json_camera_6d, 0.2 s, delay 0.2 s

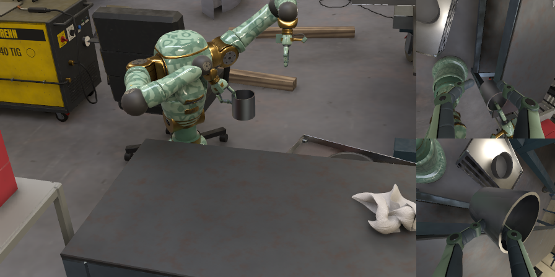R 81 -125 1923, 58 65 48, 80 -56 -21, 0, tips 0 -3 94, 0 4 97. L 263 -252 1910, -1 98 18, -22 17 -96, 28, tips 0 19 96, 0 -19 96. Camera 1898, -7 -85 -52
{"right": {"position": [0.081, -0.125, 1.923], "rotation": [-0.137, -0.505, 0.852, 0.800, -0.563, -0.206], "gripper": 0.000, "thumb": [0.000, -0.003, 0.094], "index": [0.000, 0.004, 0.097]}, "left": {"position": [0.263, -0.252, 1.910], "rotation": [0.975, 0.048, -0.216, -0.221, 0.171, -0.960], "gripper": 0.028, "thumb": [0.000, 0.019, 0.096], "index": [0.000, -0.019, 0.096]}}

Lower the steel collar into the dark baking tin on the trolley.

{"right": {"position": [0.081, -0.126, 1.922], "rotation": [-0.136, -0.505, 0.852, 0.798, -0.566, -0.208], "gripper": 0.000, "thumb": [0.000, 0.021, 0.075], "index": [0.000, -0.032, 0.052]}, "left": {"position": [0.229, -0.241, 1.899], "rotation": [0.863, 0.206, -0.461, -0.494, 0.152, -0.856], "gripper": 0.028, "thumb": [0.000, 0.019, 0.096], "index": [0.000, -0.019, 0.096]}}
